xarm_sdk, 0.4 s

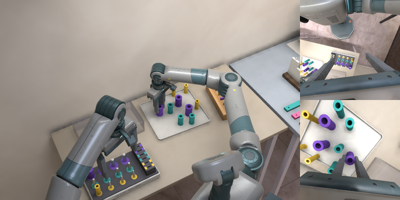R 664 -417 57, 0 0 -100, 0 100 0, 36. L 369 132 488, 0 0 -100, 0 100 0, 128. Base. Camera -198 573 1550, 46 -49 -74, -76 -65 -4
right.set_servo_cartesian([663.8, -416.8, 56.9, 180.0, -0.1, 180.0])
right.set_gripper_position(240)
left.set_servo_cartesian([369.5, 132.0, 488.2, -180.0, 0.1, -179.9])
left.set_gripper_position(850)
base.move(0.0, 0.0, 0.0)

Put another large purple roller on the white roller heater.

right.set_servo_cartesian([663.2, -401.0, 140.5, 180.0, -0.1, 181.2])
right.set_gripper_position(3)
left.set_servo_cartesian([369.4, 132.1, 488.3, -179.9, 0.1, -179.9])
base.move(-0.1, 0.0, 0.0)
